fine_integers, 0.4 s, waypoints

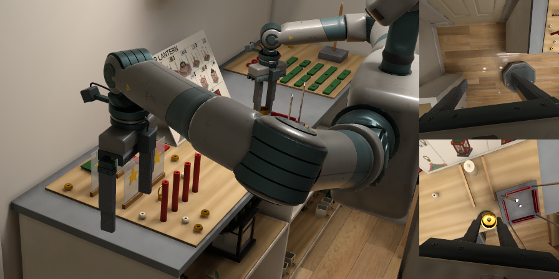R 483 -580 133, -1 1 -100, -51 -86 -1, 42. L 426 476 392, 0 0 -100, 0 -100 0, 128. Base. Camera -43 1377 1068, 30 -83 -47, -92 -38 8
48323,-58022,13297,-30229,8225,170,4164,42613,47581,39166,31403,14,-22,12800,0,0,0

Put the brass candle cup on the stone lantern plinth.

46292,-69406,9404,-29916,9382,152,3784,42627,47554,39175,31409,15,-11,12800,-1,-2,2
